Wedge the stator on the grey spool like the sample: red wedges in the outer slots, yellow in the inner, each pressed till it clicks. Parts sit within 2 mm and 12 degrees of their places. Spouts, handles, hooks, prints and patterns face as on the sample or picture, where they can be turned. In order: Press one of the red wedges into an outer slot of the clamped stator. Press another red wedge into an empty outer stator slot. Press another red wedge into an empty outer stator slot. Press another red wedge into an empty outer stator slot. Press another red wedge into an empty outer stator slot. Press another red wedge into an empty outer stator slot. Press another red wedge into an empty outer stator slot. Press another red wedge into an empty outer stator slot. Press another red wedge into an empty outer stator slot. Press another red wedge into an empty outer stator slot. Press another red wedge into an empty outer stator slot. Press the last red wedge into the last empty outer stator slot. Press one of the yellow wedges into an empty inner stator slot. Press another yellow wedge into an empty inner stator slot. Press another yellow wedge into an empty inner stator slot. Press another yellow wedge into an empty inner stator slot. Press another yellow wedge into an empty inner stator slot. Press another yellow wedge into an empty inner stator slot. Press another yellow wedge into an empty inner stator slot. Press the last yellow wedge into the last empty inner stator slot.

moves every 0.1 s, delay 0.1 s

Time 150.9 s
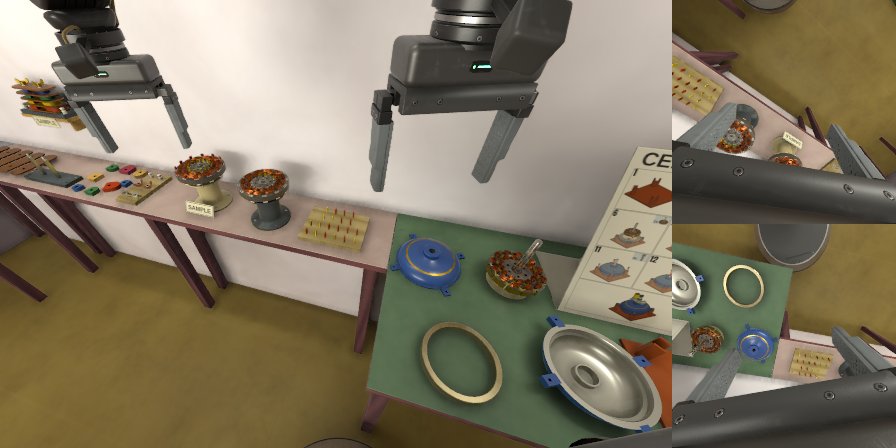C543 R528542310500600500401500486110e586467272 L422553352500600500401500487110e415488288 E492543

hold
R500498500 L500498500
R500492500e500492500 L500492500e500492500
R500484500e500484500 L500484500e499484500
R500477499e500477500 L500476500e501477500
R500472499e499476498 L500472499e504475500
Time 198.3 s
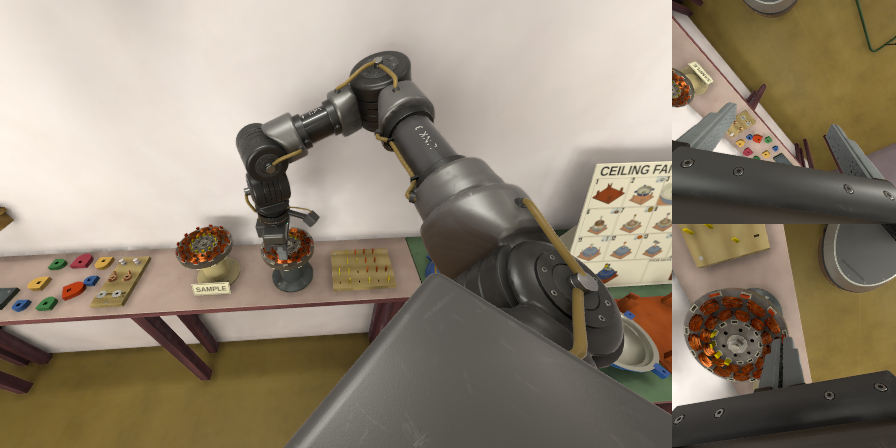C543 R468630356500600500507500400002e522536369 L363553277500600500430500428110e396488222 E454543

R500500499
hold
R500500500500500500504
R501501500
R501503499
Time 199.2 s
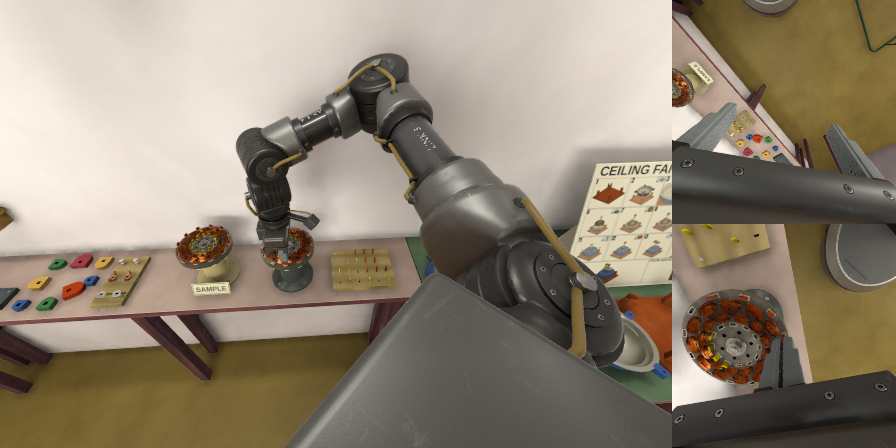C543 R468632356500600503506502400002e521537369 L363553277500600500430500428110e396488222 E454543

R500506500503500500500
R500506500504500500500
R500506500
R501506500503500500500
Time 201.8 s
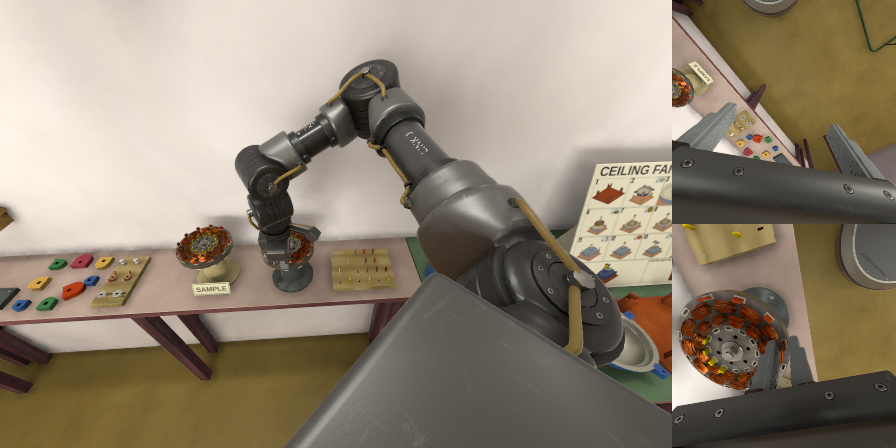C543 R468637356499599511506511401014e518539369 L363553277500600500430500428110e396488222 E454543

R500494501
R502489502501501500500
R506483505500504500500
R512481509500508501500
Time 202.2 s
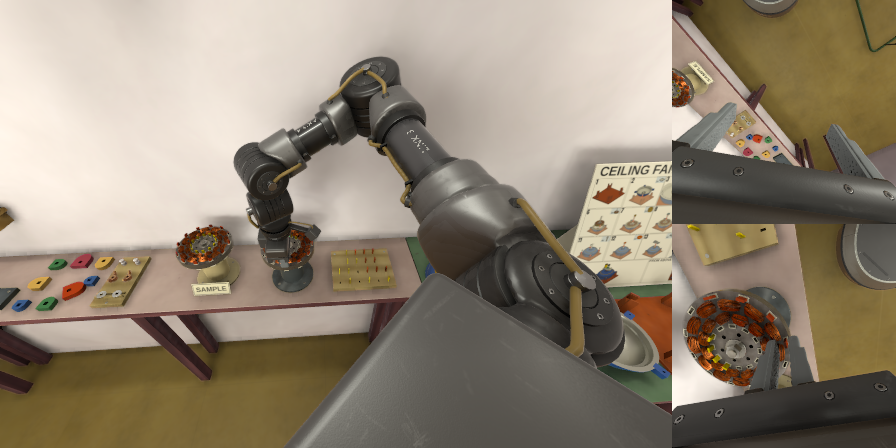C543 R469634357499599512505512401014e520536369 L363553277500600500430500428110e396488222 E454543

R519483514499514501500
R525490517498518502500
R527495519498520502500
R528500520498520502500
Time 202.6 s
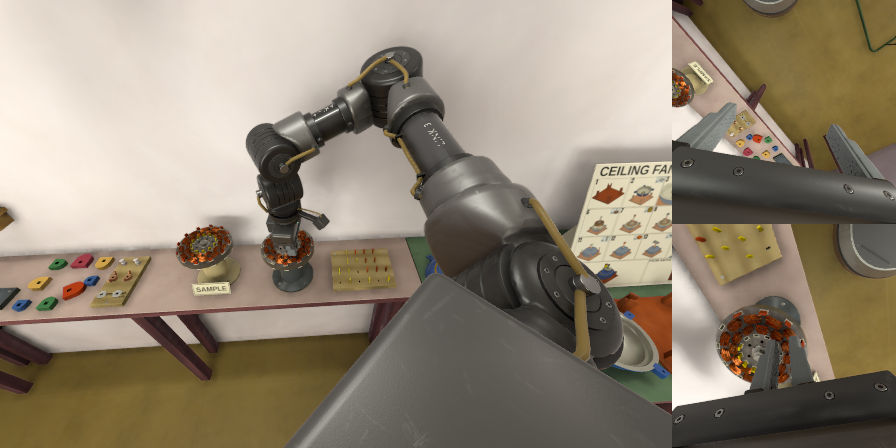C543 R476628362499599511485510402014e532535371 L363553277500600500430500428110e396488223 E454543

R527502520498520501500e530503503
R526505519498520501500e528504502
R526507519499520501500
R526509519499520502500
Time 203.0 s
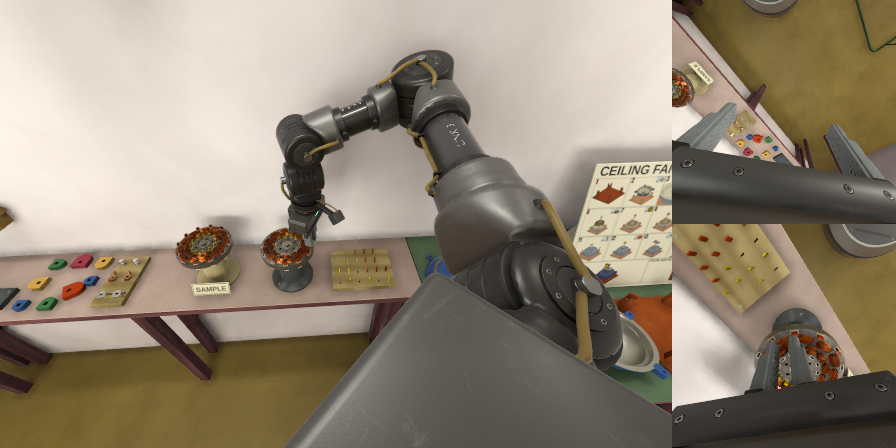C543 R487629370500600508459507409014e544537372 L363553277500600500430500428110e396488222 E454543

R526511519499520502500
R525513519498520501500
R525515518498520501500
R524516517498520501500
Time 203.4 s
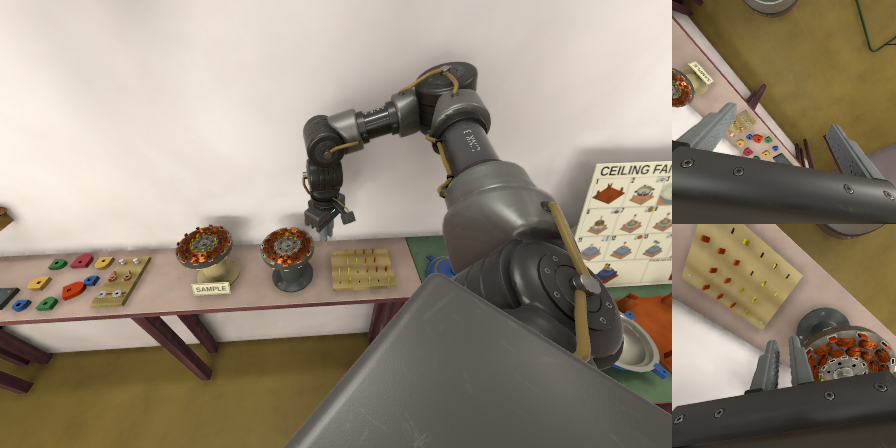C543 R497634378500600506435504424014e554542372 L363553277500600500430500428110e396488222 E454543

R523517516499520501500
R522519516499520500500e515510499
R521520516499520501500e513508498
R520522515498520501500e511511499 Le500500500
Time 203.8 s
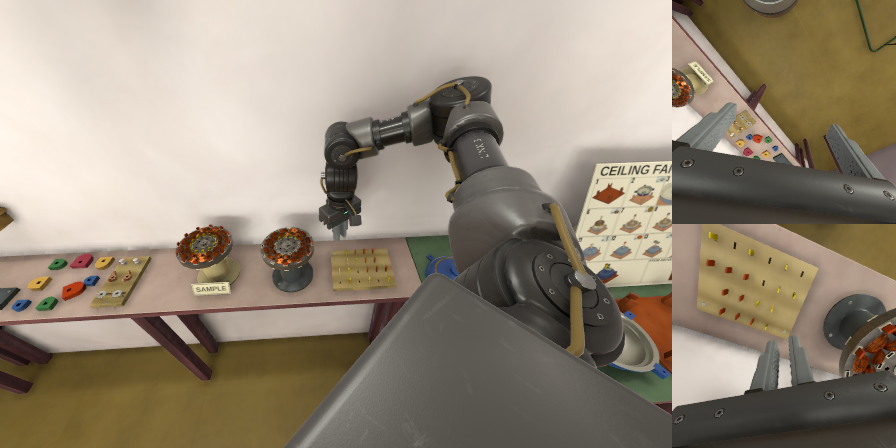C543 R506641384500600504417502445014e561546371 L363553277500600500430500428110e396488223 E454543

R519524514498521501500e512517499
R517525512499520500500e511521500
R517528511499520500500
R513528509499519500500
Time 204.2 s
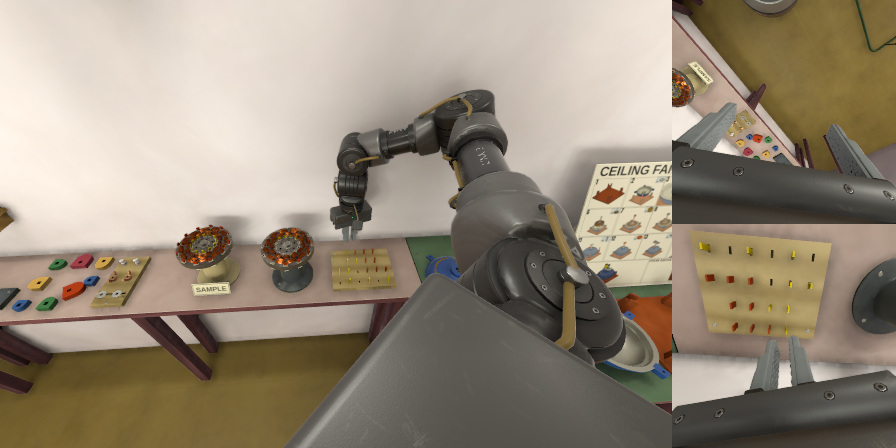C543 R514651390500600501404500470014e565554371 L363553277500600500430500428110e396488222 E454543

R510528507499518500500
R507527505499514500500
R504523503500508500500
R501517501e498515500
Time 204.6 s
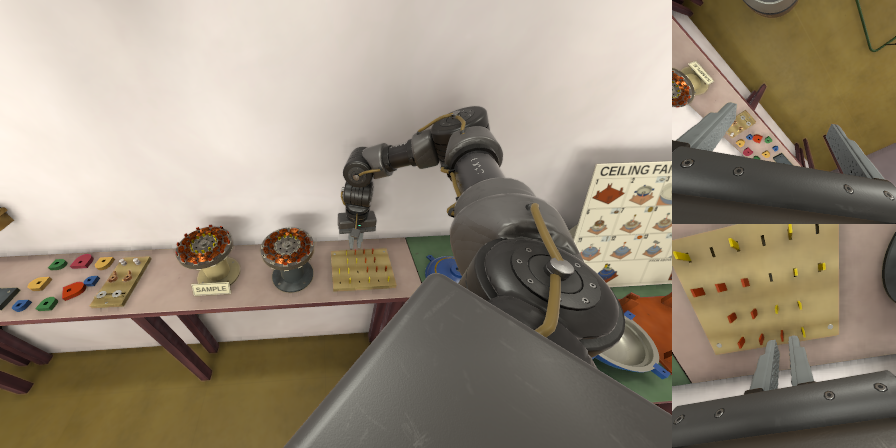C543 R518662393500600499400500492014e564560371 L363553277500600500430500428110e396488222 E454543

R500510500e501511499
R501505500e502506499
hold
hold
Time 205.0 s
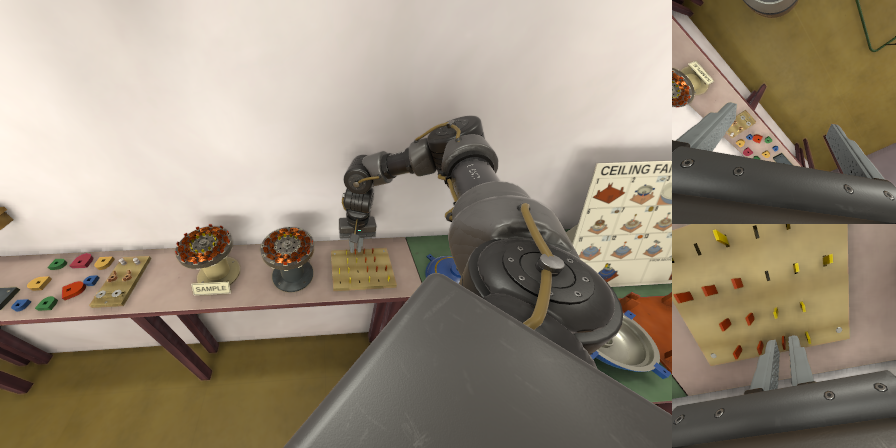C543 R518666393500600500400500493014e564562371 L363552277500600500430500428110e396488222 E454543

hold
R499500500500500500486
hold
hold
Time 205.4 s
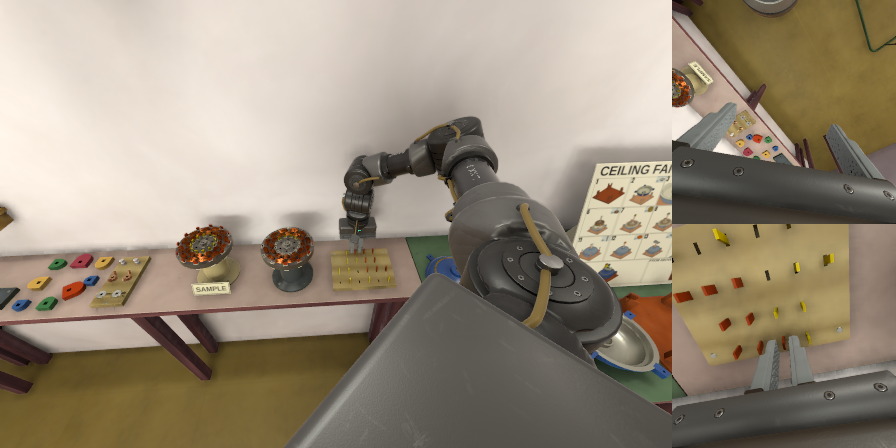C543 R518666393500600500400500493002e564562371 L363553277500600500430500428110e396488222 E454543

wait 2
R500498499
R500495499
R500493499
R500491499
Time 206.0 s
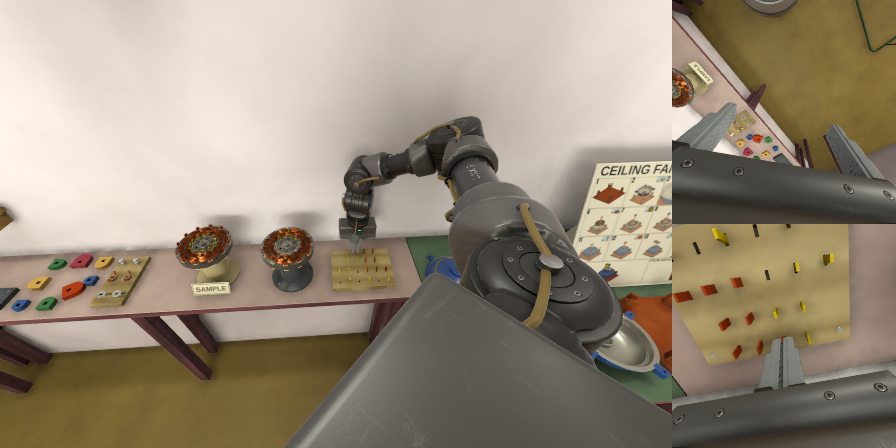C543 R518666392500600500400500493002e564562370 L363553277500600500430500428110e396488222 E454543

R500489499
R500488499
R500487499
hold
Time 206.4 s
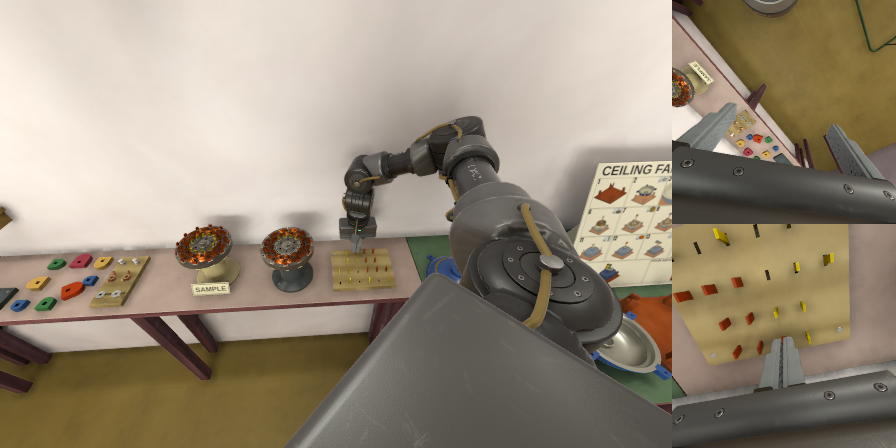C543 R518666392500600500400500493002e565562369 L363552277500600499430500428110e396488221 E454543

R499486499
hold
hold
hold
hold
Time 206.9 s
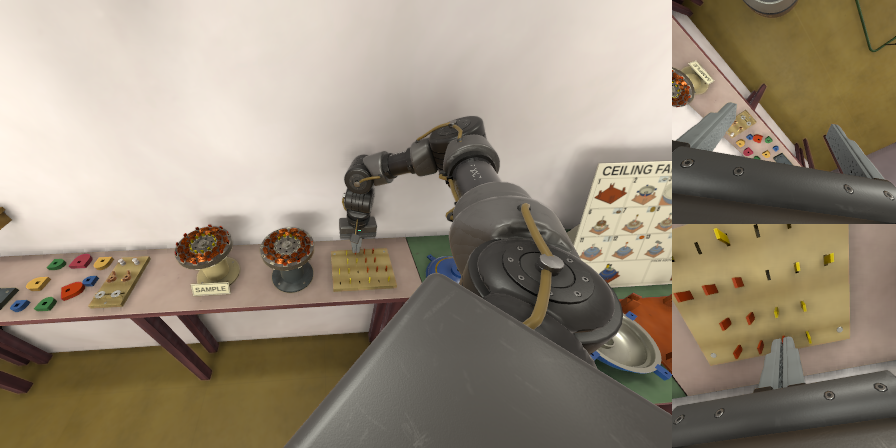C543 R518666392500600500400500493002e564562369 L363553277500600499430500428110e396488221 E454543

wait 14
R498486499
hold
hold
hold
hold
hold
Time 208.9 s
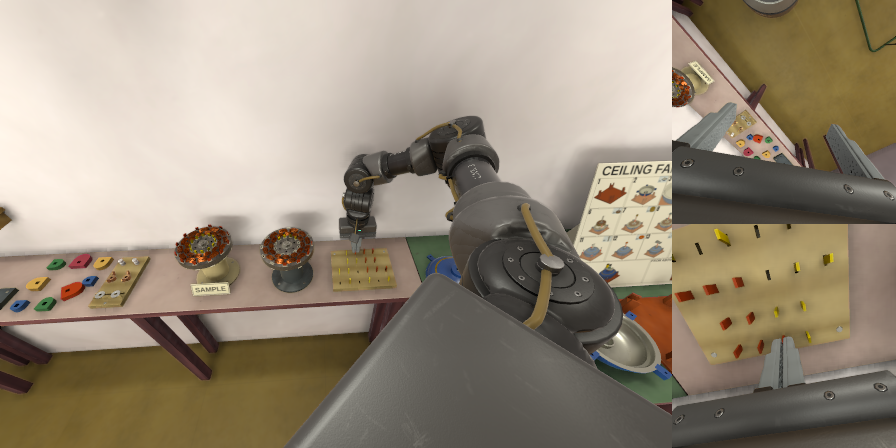C543 R518665392500600499400500493002e564562369 L363553277500600499430500428110e396488221 E454543

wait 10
R499486499
hold
hold
hold
hold
hold
